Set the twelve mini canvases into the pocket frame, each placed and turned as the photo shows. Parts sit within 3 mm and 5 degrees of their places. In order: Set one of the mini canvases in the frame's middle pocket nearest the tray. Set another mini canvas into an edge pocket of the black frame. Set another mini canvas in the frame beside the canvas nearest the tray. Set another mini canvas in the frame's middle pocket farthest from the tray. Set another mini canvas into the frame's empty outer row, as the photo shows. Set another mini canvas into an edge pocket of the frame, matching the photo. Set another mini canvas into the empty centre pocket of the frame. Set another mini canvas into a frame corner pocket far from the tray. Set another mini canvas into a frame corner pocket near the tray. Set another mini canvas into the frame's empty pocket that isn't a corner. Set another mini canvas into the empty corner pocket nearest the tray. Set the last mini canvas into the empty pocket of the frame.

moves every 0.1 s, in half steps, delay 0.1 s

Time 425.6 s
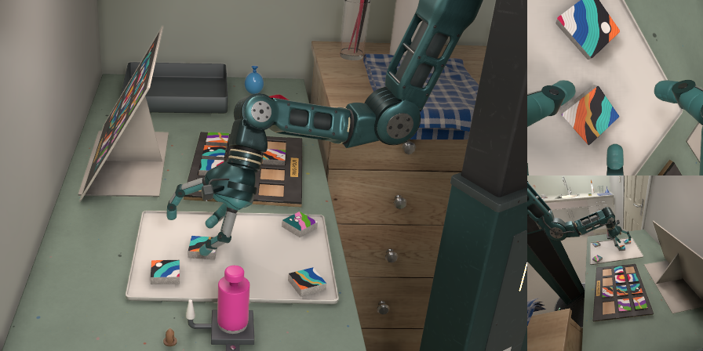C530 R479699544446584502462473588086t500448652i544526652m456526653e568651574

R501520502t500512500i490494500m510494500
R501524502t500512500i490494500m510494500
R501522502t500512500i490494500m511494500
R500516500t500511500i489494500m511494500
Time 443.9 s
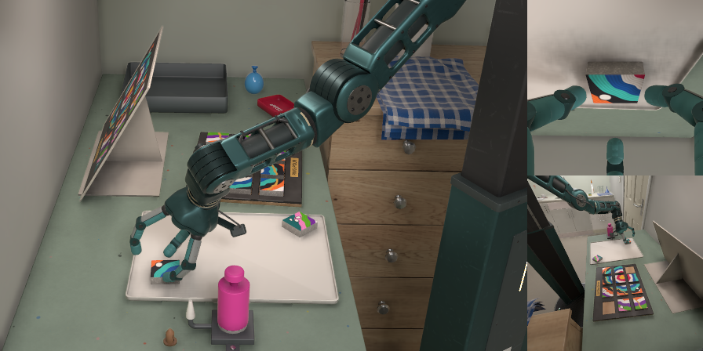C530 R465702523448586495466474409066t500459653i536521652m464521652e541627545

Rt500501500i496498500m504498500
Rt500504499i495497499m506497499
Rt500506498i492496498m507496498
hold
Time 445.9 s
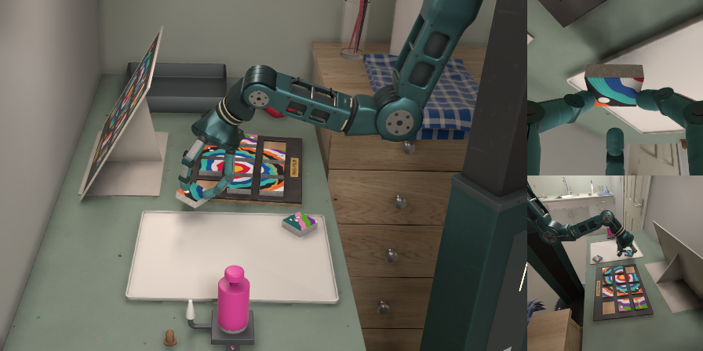C530 R475693572462584463551486415043t500469652i528516652m478513651e571652580

R516506604499440484500
R514510590495448485500
R511510568492460488500
R510512543493474492500
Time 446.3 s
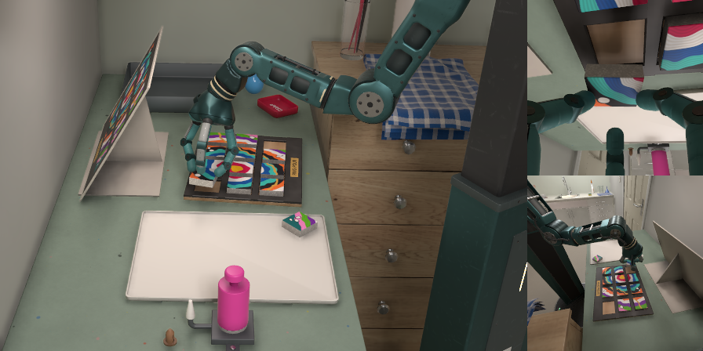C530 R479695595491587451581478445043t500469652i528516652m478513651e562649590

R505510522497486497500
hold
hold
hold
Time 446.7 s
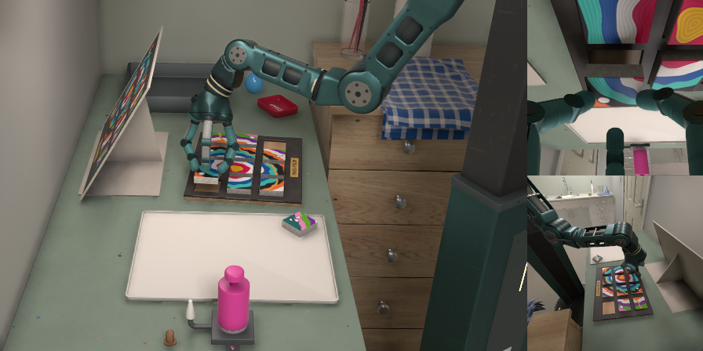C530 R480696599498586448585474454043t500469652i528516652m478513651e557646595

R502508499502498499500
R503518501502496499500
R502522499500496500500
R500520500500496500500
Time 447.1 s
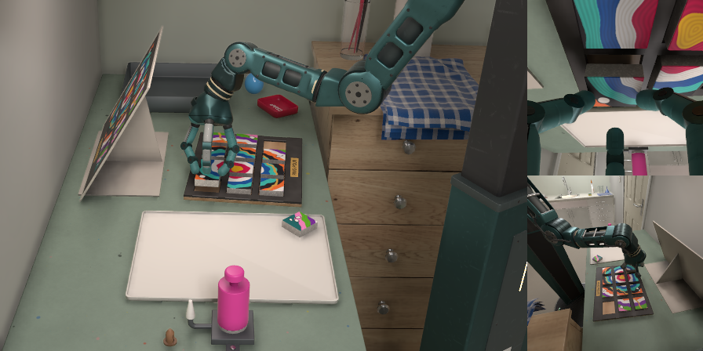C530 R480699599499586449586474455043t500469652i528516652m478513651e557646595

R500516500
R500512500
hold
hold
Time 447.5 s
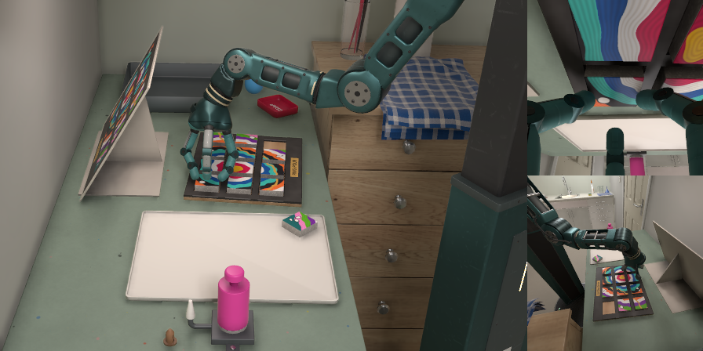C530 R480702599500586449586474456043t500469652i528516652m478513651e557646595

hold
Rt500503499i496498498m498501500
Rt500493501i504502500m490506502
R500496500t500483501i513508501m481511502
R500492500t500480500i517510500m480512501
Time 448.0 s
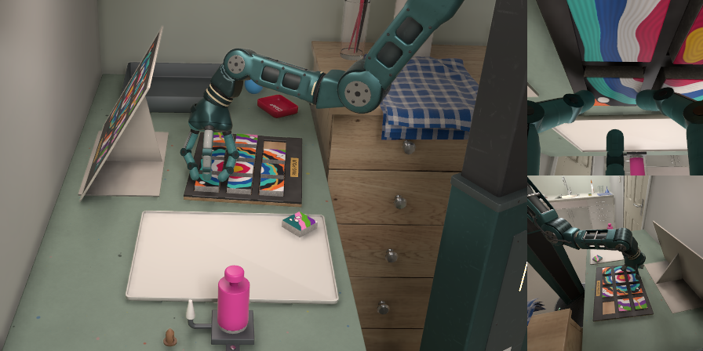C530 R480702599500586449586474456049t500466652i529517652m473516652e557646595

R501488502
R500484500
R500480500t500498500i503502500
R502478499
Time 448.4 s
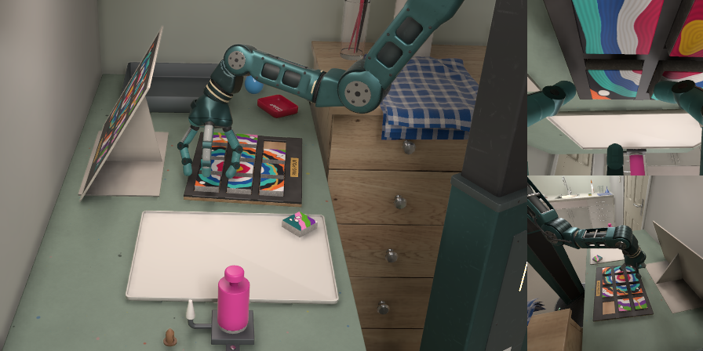C530 R480699599499586449586475456086t500449652i544526652m456525652e557646595

R503480497499506498500
R505482494500516494500
R508480487500532487500
R512476479499548484500
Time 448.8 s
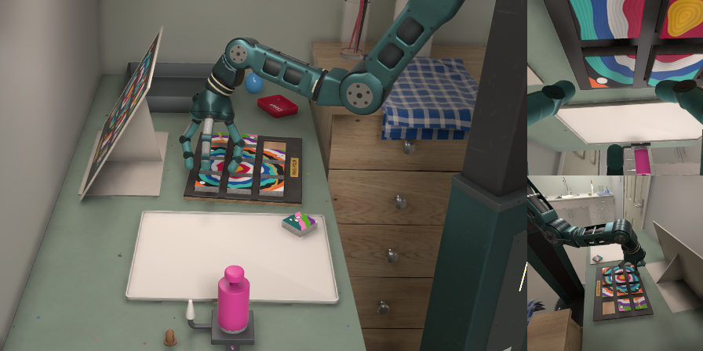C530 R481695598498586449582472450087t500448652i545526652m456526652e558646595

R520474471497564478500
R525474465495576472500
R521478468493576473500
R517486474493564477500
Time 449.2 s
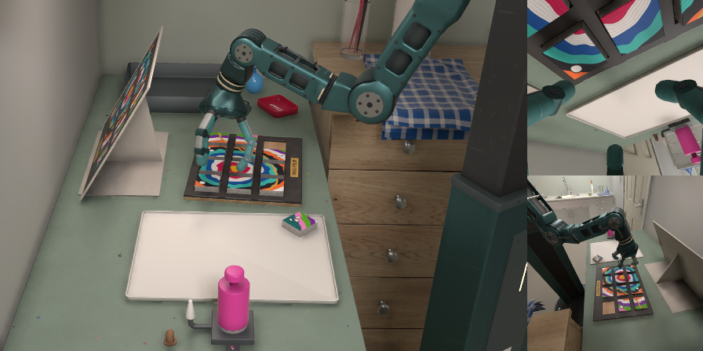C530 R485690592488586451545460420087t500448652i545526652m455526652e561648590

R511494482493544485500
R506500487495526491500
R503502495498512494500
hold
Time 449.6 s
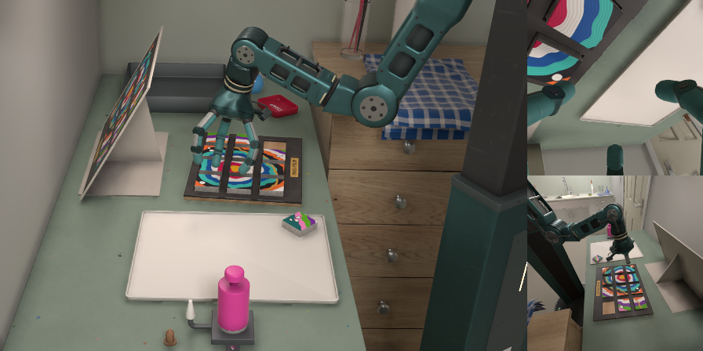C530 R487689589482586452516454413087t500448652i545526652m455526652e562649587

hold
hold
R500502500
Re504488499
Re508476498
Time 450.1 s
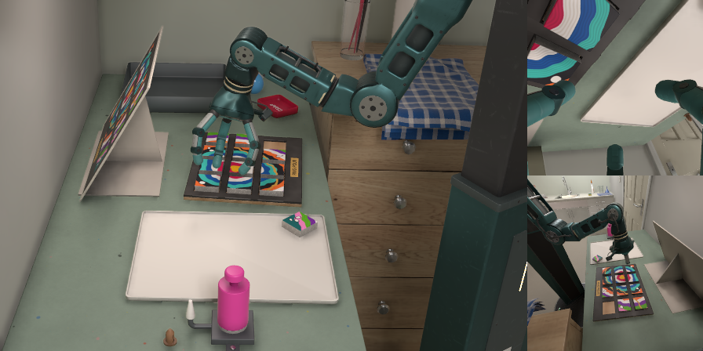C530 R487689589483586452516454412087t500448652i545526652m455526652e562649587

Re508468499
Re508466499
Re508466498
R500500500e506468498
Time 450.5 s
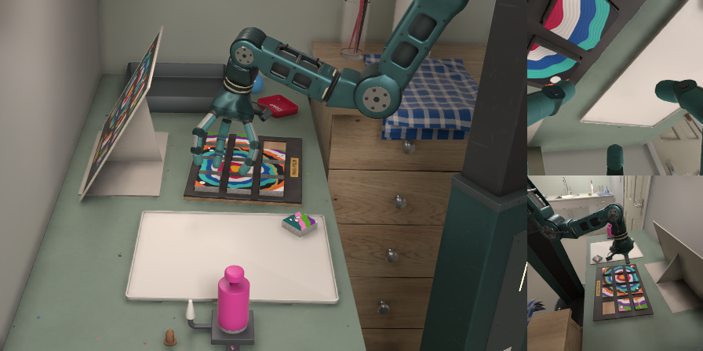C530 R487689589483586452516454413087t500448652i545526652m455526652e563643587

Re504474499
R500498500e504480499
hold
hold
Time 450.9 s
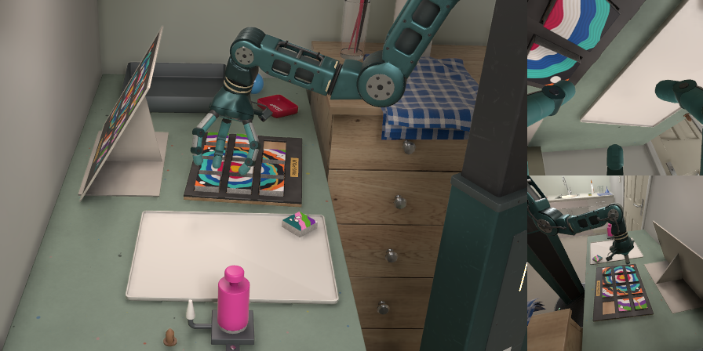C530 R487689589483586452516454413087t500448652i545526652m455526652e564637587

hold
hold
R506494498499506498500
R513490494496514495500
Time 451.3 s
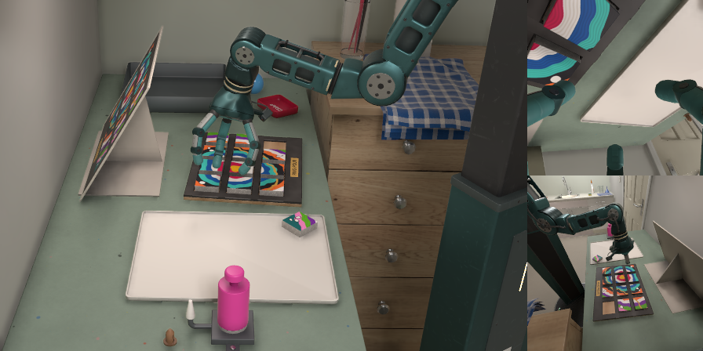C530 R487689589483586452515454412087t500448652i545526652m455526652e564637587

R525490486493530490500
R539494477489548485500
R555498468485566480500
R566502462479580479500
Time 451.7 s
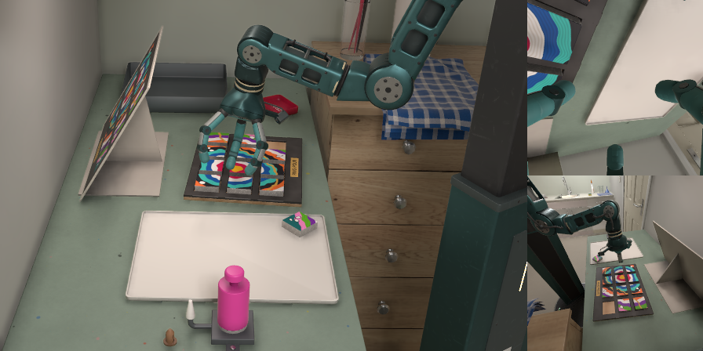C530 R493687586477585452489449415087t500448652i545526652m455526652e567638586

R571506459470586486500
R575512457464588493500
R577516459457588491500
R575518459451584486500
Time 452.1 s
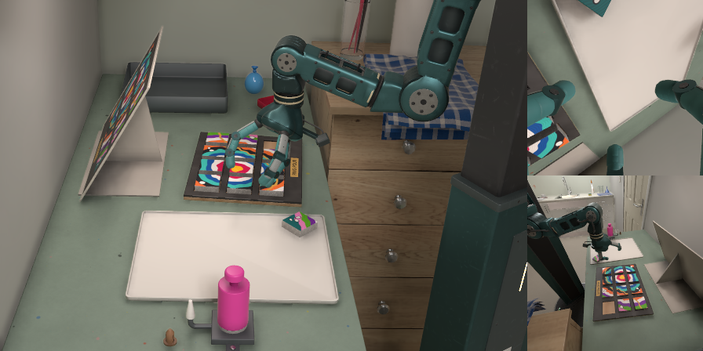C530 R507688577456578455440437450087t500448652i545526652m455526652e583642582

R571520460449580478500
R567522460449574472500
R556524465456560468500
R544522473467546469500
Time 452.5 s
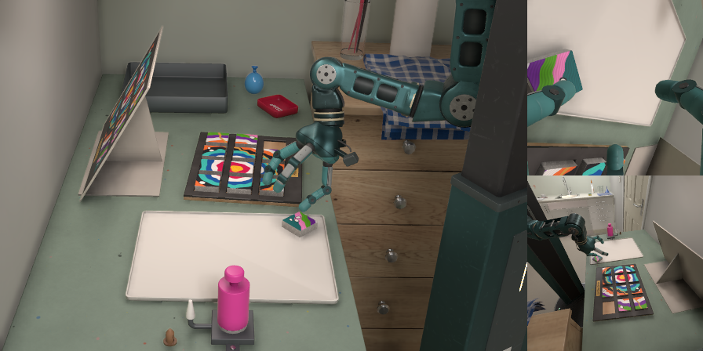C530 R522692569443571458419443512087t500448652i545526652m455526652e602642578

R527518485481528473500
R516514491491514480500
hold
R502504499499500496500
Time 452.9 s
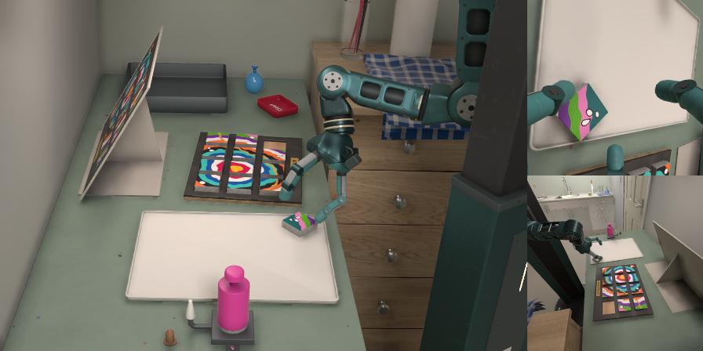C530 R527696566448575459415460534087t500448652i545526652m455526652e605642577

hold
hold
R497510499503500491500t500503500i498499500m503499500
R496522499505500482500t500509500i493496500m507496500
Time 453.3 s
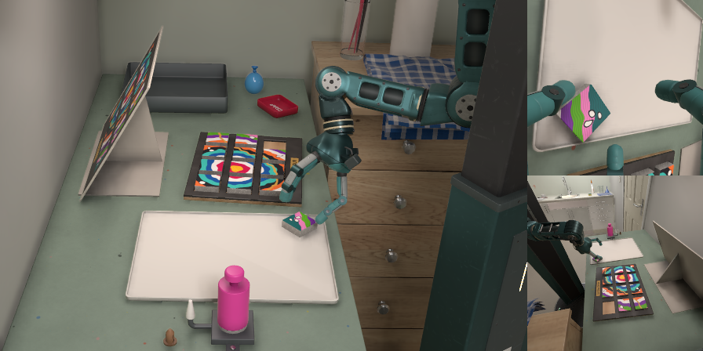C530 R527696566449576459414461534087t500448652i545526652m455526652e605642577

R494528500506500479500t500512500i490494500m510494500
R496526501505498482500t500512500i490494500m510494500
R500520500503500489500t500512500i490494500m510494500
R500512500501500496500t500512500i490494500m510494500
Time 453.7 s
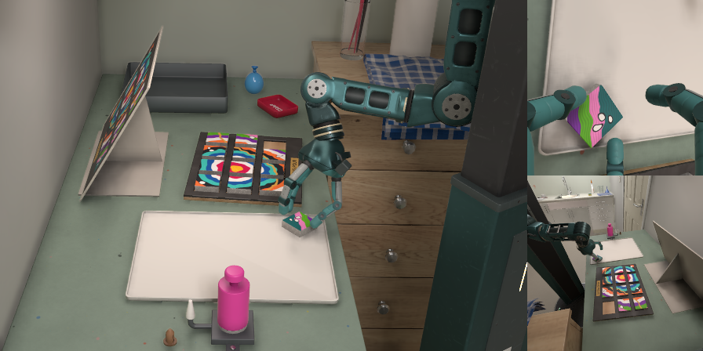C530 R527702566460583462410472532063t500461652i535520652m465520652e599643579

Rt500505500i490494500m509495500
Rt500505500i496498500m504498500
Ri496498500m501499500
Rt500504499i497498499m504498499
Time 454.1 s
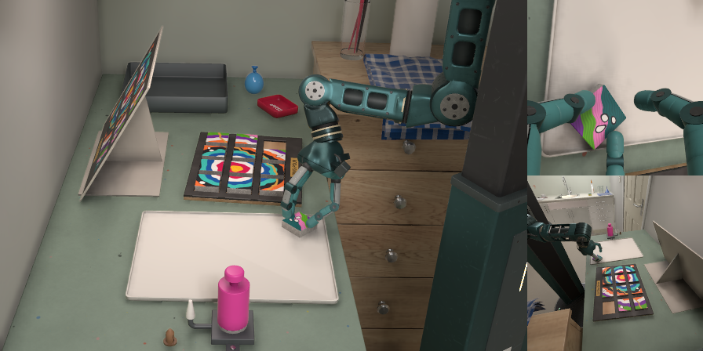C530 R527703566461584462409472532046t500469653i526515652m472516653e597643579

R500500500t500505498i495497498m507496498
R500496500
R500486500499500504500
R501476504497502511500
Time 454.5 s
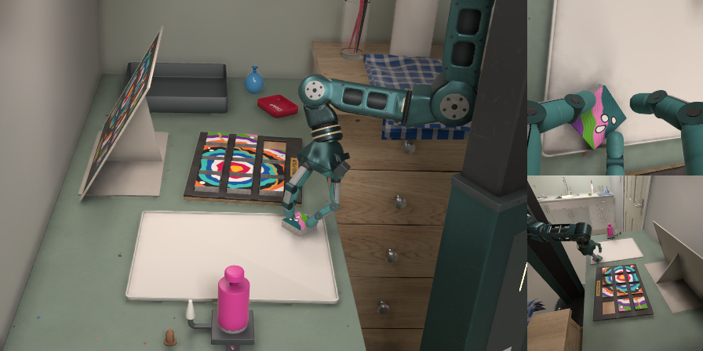C530 R527702566461584462409472532042t500469652i522513651m472516653e598643579

R501466516492514521500
R501462535490532526500
R497462568490556514500
R489466598492576496500
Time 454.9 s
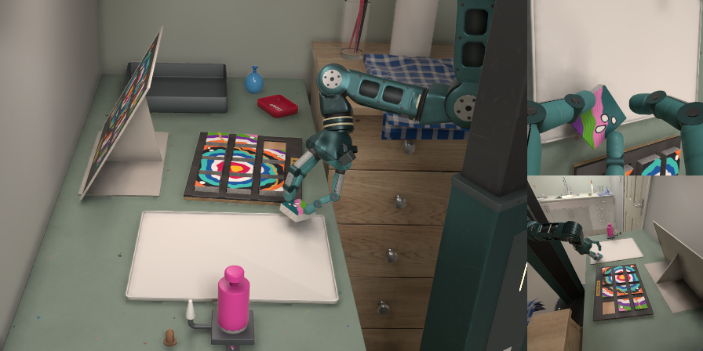C530 R526695571444575465420462547042t500469652i521512651m472516653e605642576

R485472616493590483500
R483480619495594477500
R481486617495594472500
R482490615495592470500
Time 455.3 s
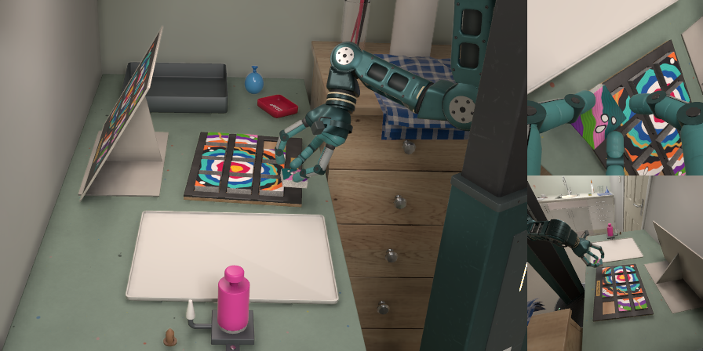C530 R523690595442582499460473588042t500469652i521512651m472516653e604642573

R484494614495594472500
R483496617498596475500
R483500617502598487500
R483506619507598496500
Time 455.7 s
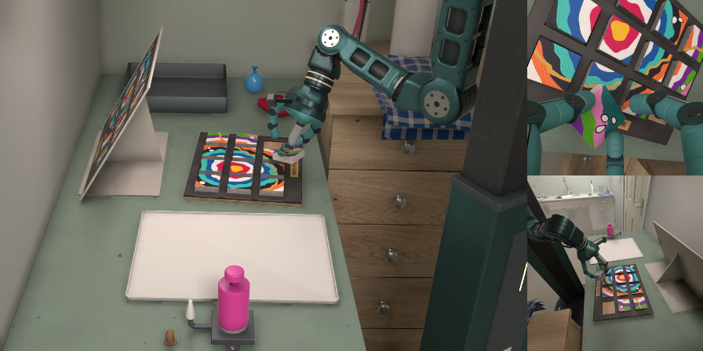C530 R520689620468591527519478596042t500469652i521512651m472516653e594643579

R485512616511596503500
R484514614515592508500
R485520599516578510500
R489524577515560508500
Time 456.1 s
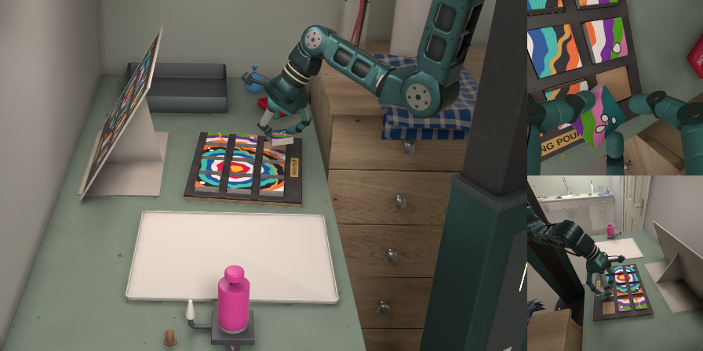C530 R517691645492587548575473561042t500469652i521512651m472516653e587642585

R492524549510538505500
R497522524508520504500
hold
R502506499
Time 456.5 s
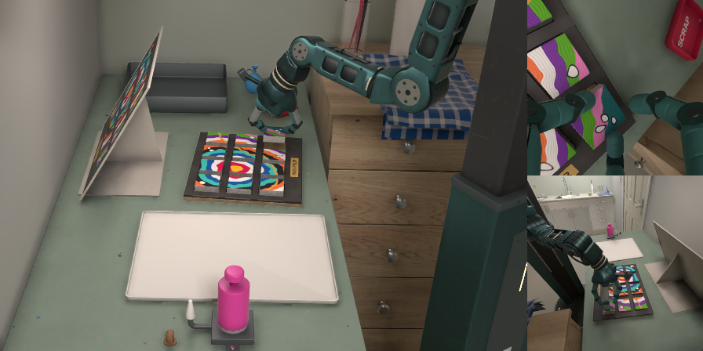C530 R516696654502584554588473539042t500469652i521512651m472516653e582642589

hold
R500502500500500500500
R500500500
hold
R500500500
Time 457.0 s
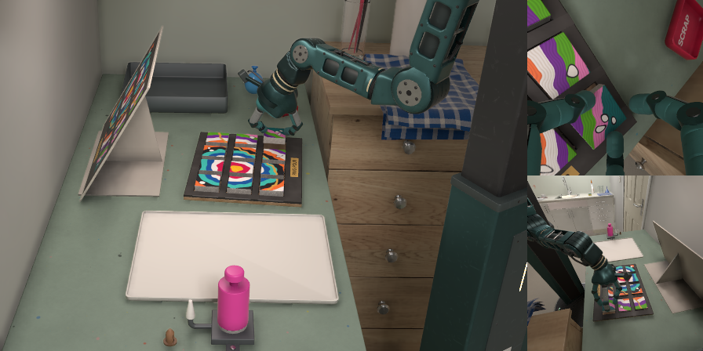C530 R516696654501584554588473539042t500469652i521512651m472516653e583642589

R502508499
R502518499
R504522499
R502520499
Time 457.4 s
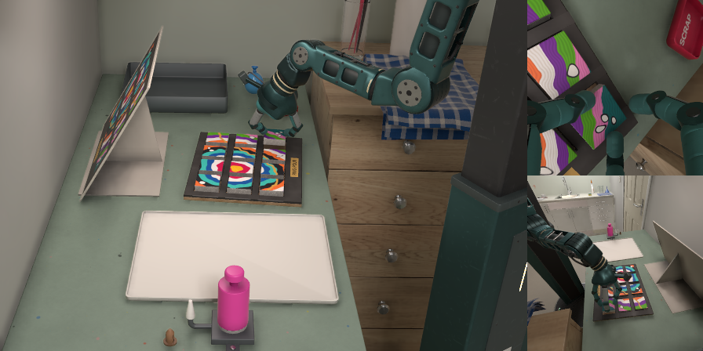C530 R516698654501584554588473539042t500469652i521512651m472516653e583642588

R500516500500502500500
R500510500
R500506500
hold
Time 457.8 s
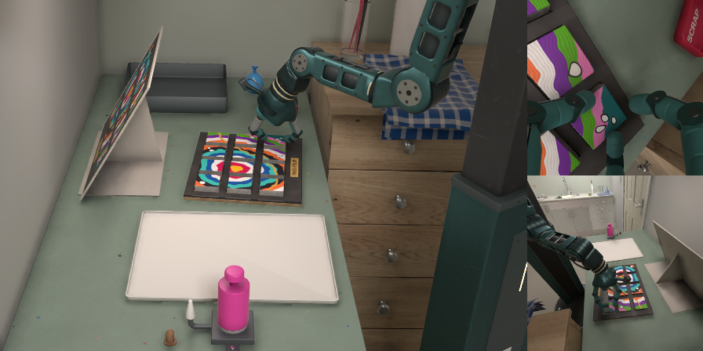C530 R516701654502584555588473538042t500469652i521512651m472516653e583642589

hold
hold
Rt500503499i502501500m504497498
R500498500t500494500i510506502m496502500
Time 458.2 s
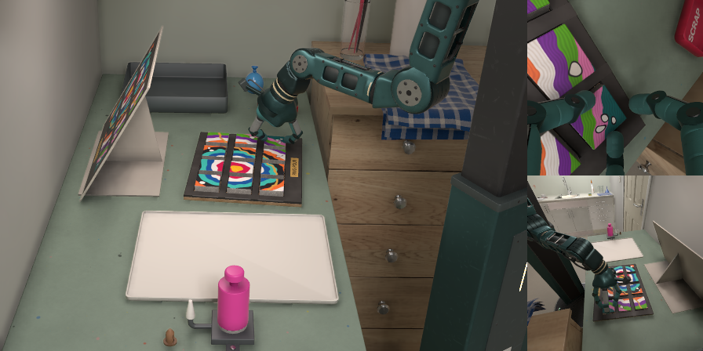C530 R517702654502584554588473538042t500469652i521512651m472516653e583642589

R500496500t500483500i520511502m487508500
R499492498t500480500i521512501m483510500
R499488498i515509500
R500484500
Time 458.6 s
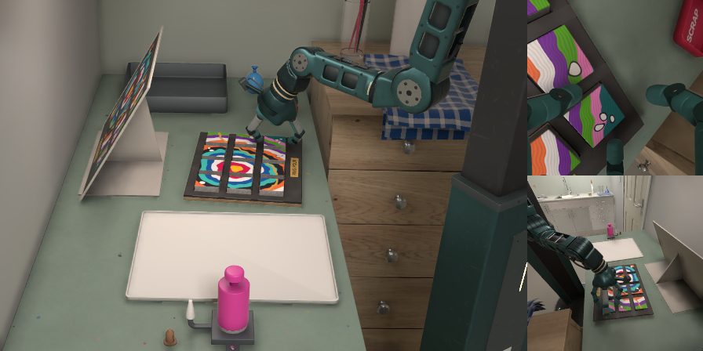C530 R517701654502584554588473538076t500453652i540523652m460523653e583642588

R500480500t500496500
R501478502t500499500
R501478502499500503500
R502476506497500505500
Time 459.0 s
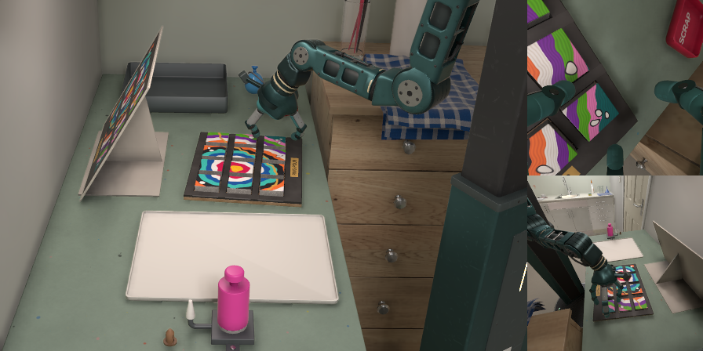C530 R517696654502584554588473538086t500448652i544526652m456526652e583642588

R503464516496498514500
R504448526493498523500
R506434538490500535500
R508428544488500542500
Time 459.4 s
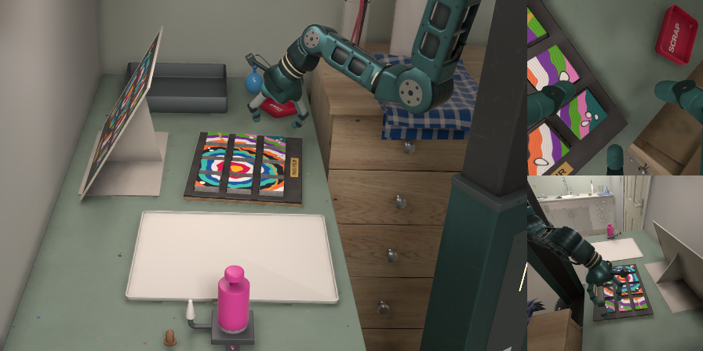C530 R517688657491586551590486540087t500448652i544526652m455526652e584642589

R508434544488498542500
R506446538488498535500
R502466527491500526500
R501484516497500516500
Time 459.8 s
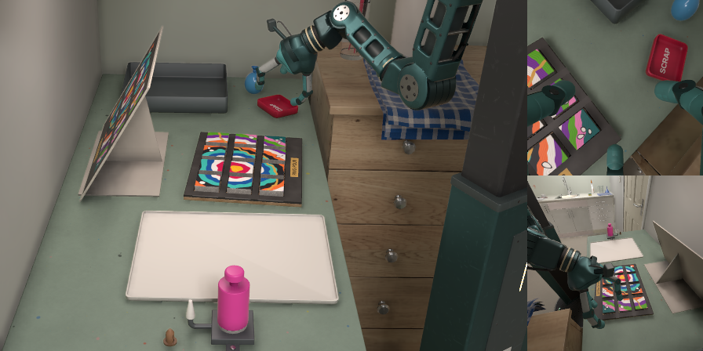C530 R517675665467584543590514541087t500448652i544526652m455526652e586642592

R502496506498500507500
R501498502
hold
hold
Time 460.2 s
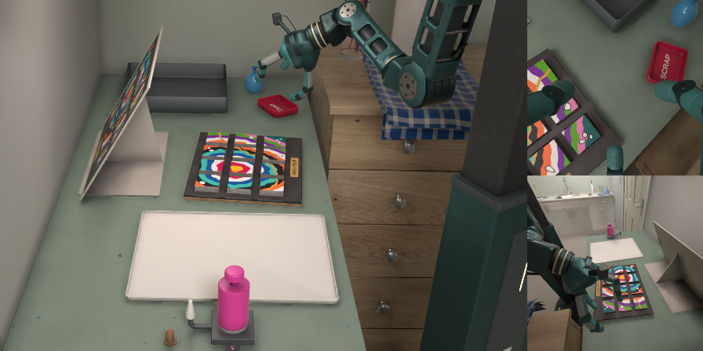C530 R517674667463583542589520541087t500448652i544526652m455526652e586641593

hold
hold
hold
hold
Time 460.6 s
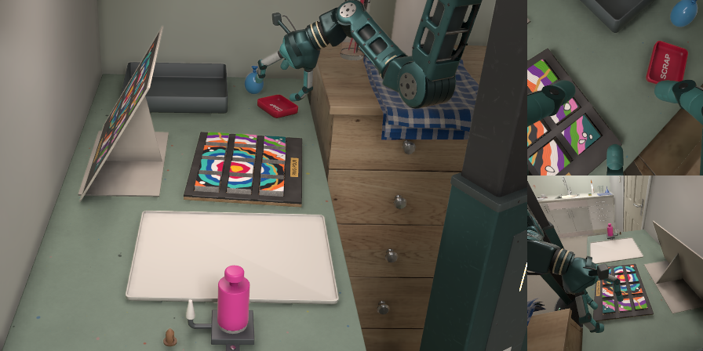C530 R517674667463583542589519541087t500448652i544526652m455526652e586641593

hold
hold
hold
hold
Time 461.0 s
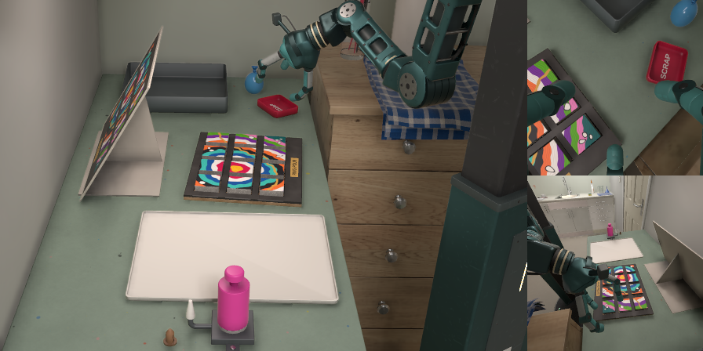C530 R517674667463583542589519541087t500448652i544526652m455526652e586641593

done
